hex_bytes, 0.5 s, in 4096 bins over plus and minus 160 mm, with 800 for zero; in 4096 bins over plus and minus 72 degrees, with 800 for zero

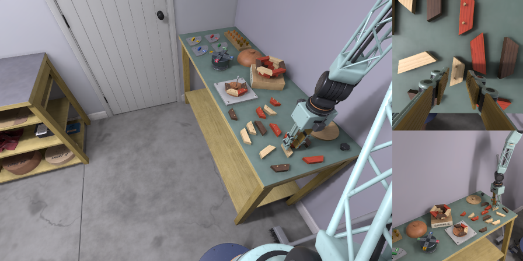R 455 729 496, 0 100 0, 98 0 18, 40. Base. Camera 795, 0 78 62, 100 0 0

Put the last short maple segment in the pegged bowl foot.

7F980A8DF800800800C5D800800800
